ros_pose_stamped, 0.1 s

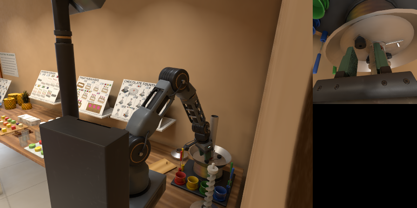R 487 -208 166, 26 -18 -95, 64 77 3, 35. Base. Camera -481 -359 727, 86 42 -28, 44 -90 4
pose: {position: {x: 0.4867, y: -0.2079, z: 0.1664}, orientation: {x: 0.336, y: 0.929, z: -0.039, w: 0.153}}
gripper: {position: 0.0346}
base: {forward: 0.0000, left: 0.0000, turn_left: 0.000}

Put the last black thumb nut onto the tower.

pose: {position: {x: 0.5033, y: -0.1788, z: 0.1794}, orientation: {x: 0.387, y: 0.909, z: 0.000, w: 0.153}}
base: {forward: -0.0001, left: 0.0000, turn_left: 0.000}
